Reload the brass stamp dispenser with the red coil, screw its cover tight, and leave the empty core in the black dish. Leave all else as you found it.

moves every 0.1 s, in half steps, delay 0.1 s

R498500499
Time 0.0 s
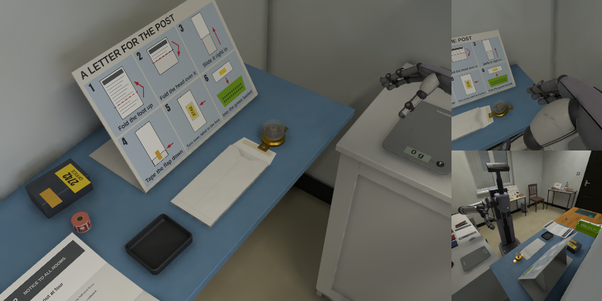C546 R572653429419558490489501599081t513490603i518589604m503590605r489590602e681645390

Rm500499500
Ri498500500m500484499r500491501
R499498497i496500500m500463488r500464495
Ri496500500m501452468r502446473
Ri497500500m502463463r502455456
Rm502483472r502478459
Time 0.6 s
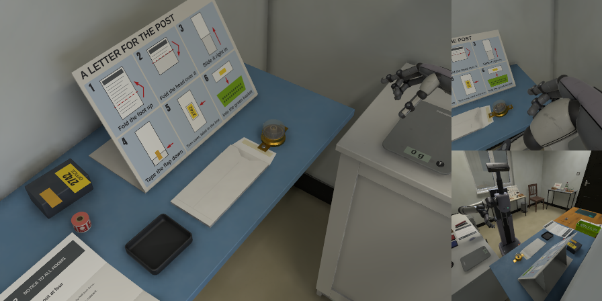C546 R572653429419558490489501599065t513490603i514589604m504546586r490544589e681645390

Rr501496477
Rm500498494
Rm500499496r500500497
B504501501
B513505503
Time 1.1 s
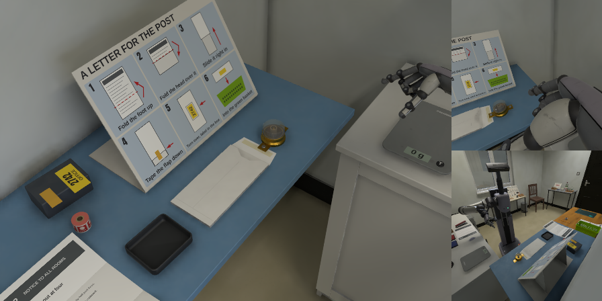C546 R572653429419558490489501599060t513489603i513589604m505536564r492533556e681645390

B525511506
B538516508
B548520511
B555522512
B559524513
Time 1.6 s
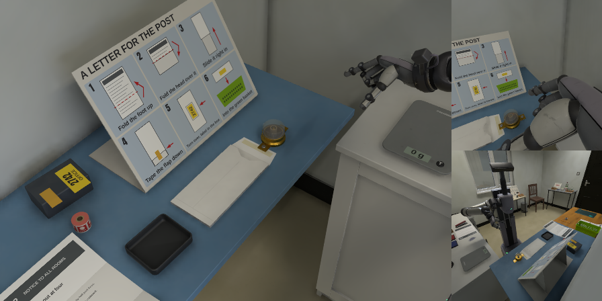C546 R552653437420558488486501599061t513489603i513589604m505536563r491533555e664645399

B560525513
B557524513
B551521512
B543517510
B533513508
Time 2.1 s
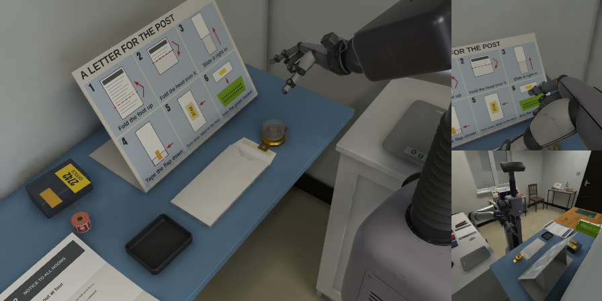C546 R517653449421559484482502598060t513489603i513589604m505536563r491533555e632645416

B520508505
hold
hold
hold
hold
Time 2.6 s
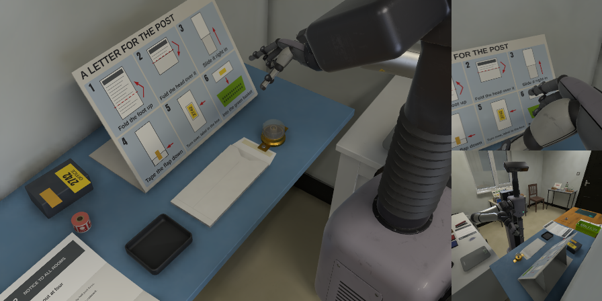C546 R510652451420558483480501598060t513489603i513589604m505536563r491533555e621646421

hold
hold
hold
hold
hold
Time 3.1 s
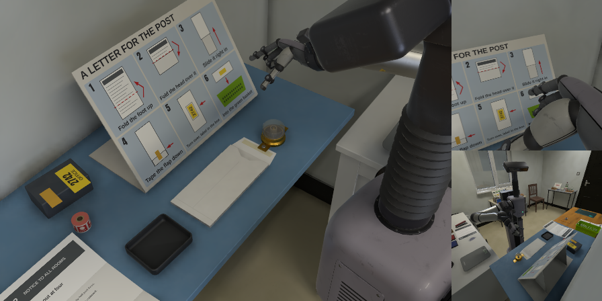C546 R510653452421558483480501598060t513489603i513589604m505536563r491533555e621645421

hold
R503512503465522498500t500505501i500496501
R507524509430544499500
R511536512405564499500i500496501
R511540512400574501500
R511540510400580501500
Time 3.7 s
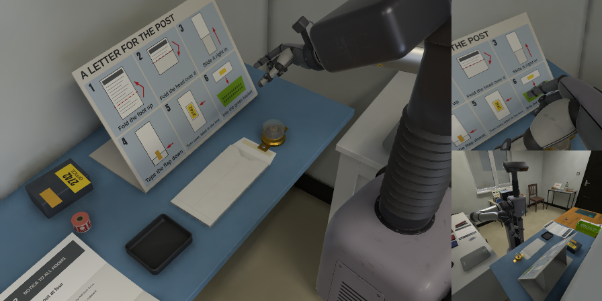C546 R511656453417553482499531595054t513494604i513585605m505536563r491533555e619641423

R512540508404584503500
R512540508408588504500
R513540506412592503500
R511540506414596504500
R509538505416600503500
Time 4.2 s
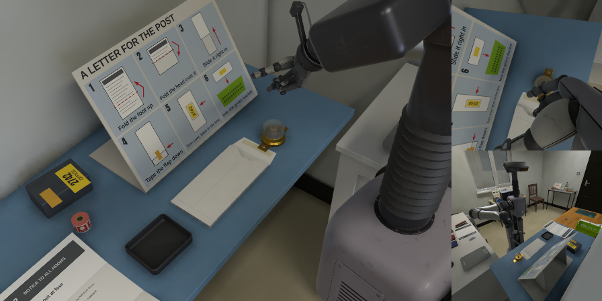C546 R513664456410544501540582541053t513494604i513584605m505536563r491533555e614631426

R507538505420602504500
R506538506423602503500
R506536506425604502500
R504536506425604502500
R502534505426606500500
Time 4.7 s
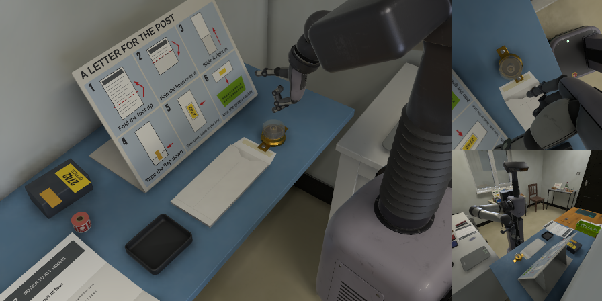C546 R516673459426554539534581452053t513494604i513584605m505536563r491533555e607624430

R502534507429606499500
R501534509429606497500
R501534511430606495500
R501532511428608494500
R500532513429608492500
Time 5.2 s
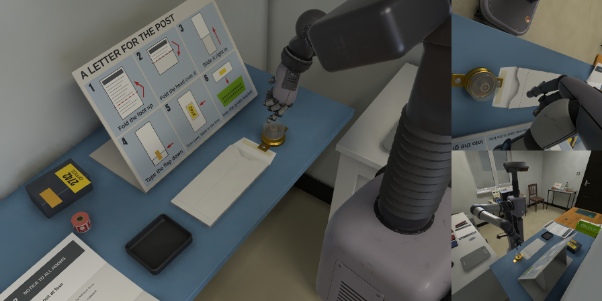C546 R517681461458577549486547413053t513494604i513584605m505536563r491533555e602622432

R502534513429608492500
R501534515429606490500
R503534516429606490500
R501532515432600489500
R503524510452572492500
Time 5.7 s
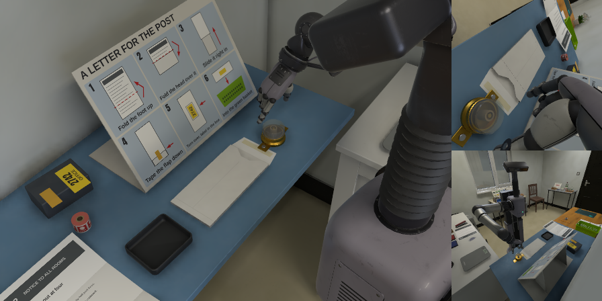C546 R519688463493598521425508435053t513494604i513584605m505536563r491533555e597622434

R501512504474538495500
hold
hold
R499500497500500500500
hold
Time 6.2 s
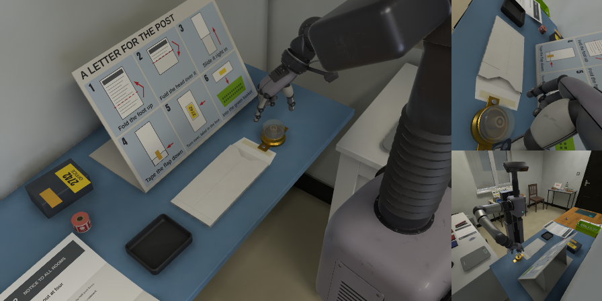C546 R519692464500600500408500461053t513494604i513584605m505536563r491533555e595623435

hold
R501510498t500506500i500494500
R501522498
R501536498t500506500
R499542497t500506500i500495500
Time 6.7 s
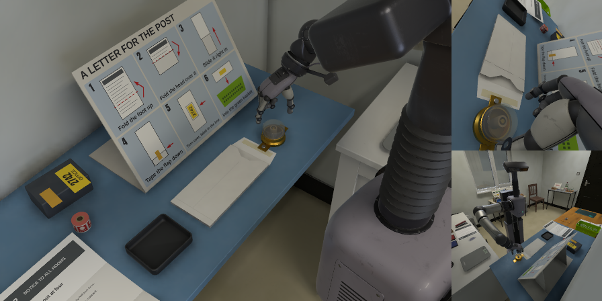C546 R519694464500600500408500460045t513499604i513578605m505536563r491533555e595623435

R499544497t500506500i500494500
R499540497t500506500
R501530498t500505500i499495500
R501520498t500504500i499495500
R499510497t500504500i500495500
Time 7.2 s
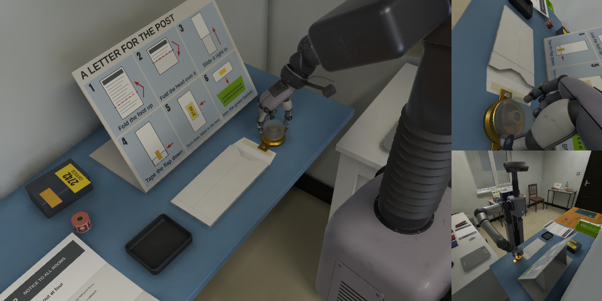C546 R519702464500600500408500460035t513507604i513572605m505536563r491533555e593626436

R499504497t500505500i500494500m500500499
Rt501520498i502479497m500500498r500501498
Rt503534492i504467491m500500497r500500497
Rt503538490i505463489
Rt503540488i505462487m500500497r500500498
Rm500500497r500500498
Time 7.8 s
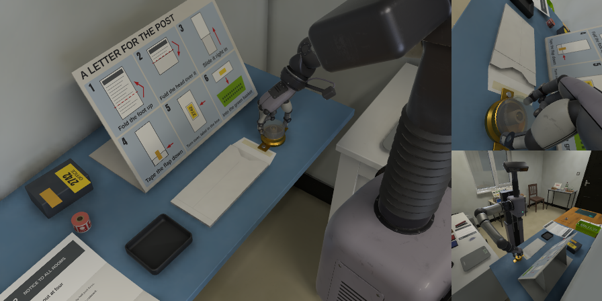C546 R519703463500600500408500460031t513509604i511568605m505536560r491534553e593627436

Rr500500498
Rm500500497r500500498
hold
Rm500500497r500501498
hold
R498500499500494500500
R498500499500484500500m500501498r500501498
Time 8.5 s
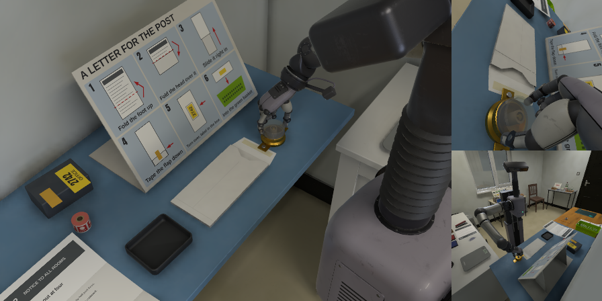C546 R519703463500600500408500460031t512509605i511569605m505536555r491535549e593627437

R498500499500470500500
R499500497500458500500e475522510
R499500497500444500500t500539487m500501499r500501499
R499500496500430500500t497539487i507462487
R502500494500414500500
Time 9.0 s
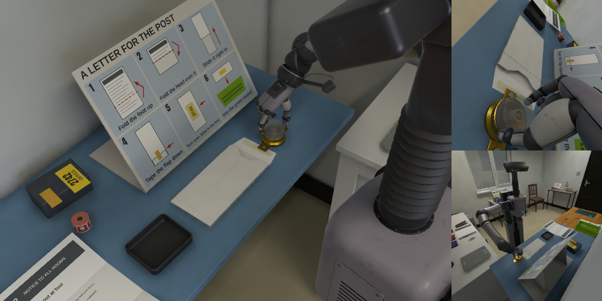C546 R519703464500600500418501442031t518510605i511569605m505537553r491536547e589629438

R500500494500396500500t494538488i507461487
R499500496498380499500
R499500496498366499500
R497500497498358499500
R497500497500354500500
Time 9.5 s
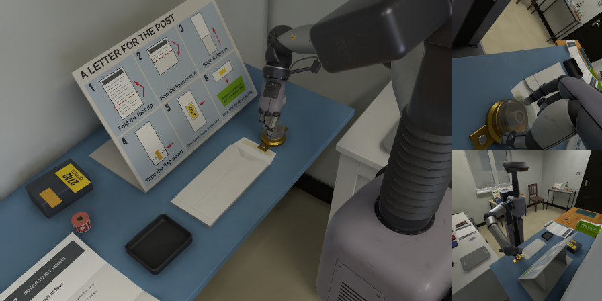C546 R520703464500600500478501403031t511510604i511569605m505538552r491536547e571632440

R497500497500352500500e412492485
R497500497500350500500
R497500497501350498500
R497500497501350498500
R497500497501350498500
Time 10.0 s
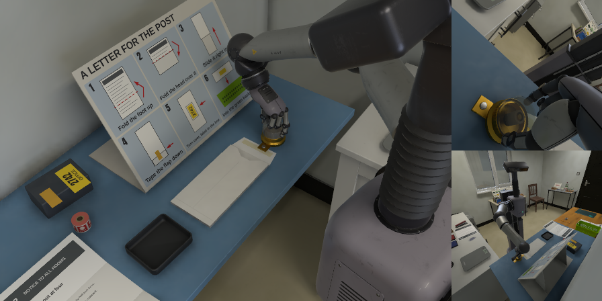C546 R520703464499600500573501432031t511509604i511569605m505538552r491536547e555631437

R497500497501350498500
R498500495501350498500
R498500495500350500500
R499500496500350500500
R499500496500350500500
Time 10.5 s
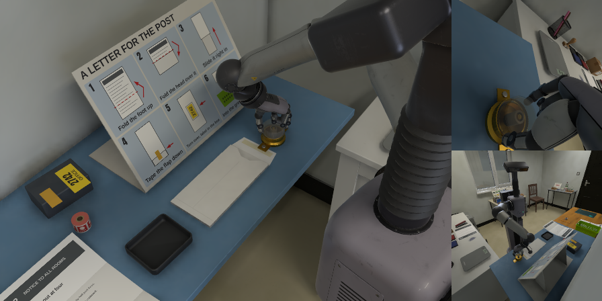C546 R519703464500600500595500530031t511510604i511569605m505538552r491536547e558621436

R499500496500350500500
R499500496500350500500
R501500496500350500500
R501500496500350500500
R501500496500360500500e617512485
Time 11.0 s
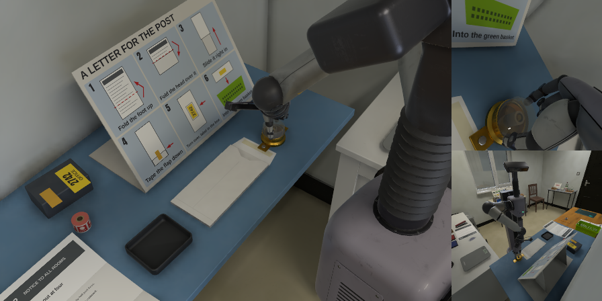C546 R519703464500600500521500598032t510509604i511568605m505538552r491536547e575614436

R501500496500380500500
R501500496502412501500
R501500496502448501500
hold
hold
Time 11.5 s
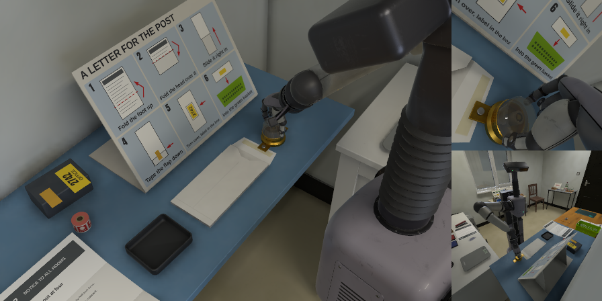C546 R519703464500600500446500584031t510509604i511568605m505538552r491536547e593615433

hold
hold
R503500499500496500500t502530493i504470492
R503498499500494500500t501511499i502489499
R503498499500494500500t500499500i500501500
Rt499498500i500502500
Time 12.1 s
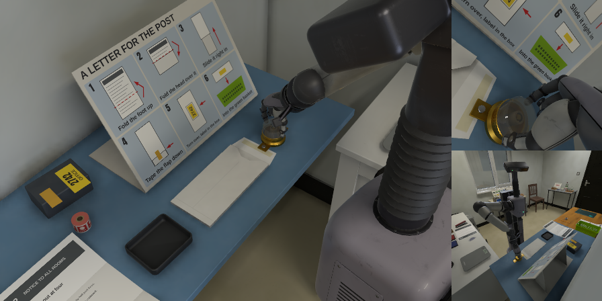C546 R519703464501600500442500582032t511509604i511569605m505538552r491536547e593615433

Rt499497500i500503500
Rt499496499i500503500
Rt501491499i501510500m500499504r500499504
Rt502494500i501507500m500498506r500497505
Ri501502500m500499506r500498506
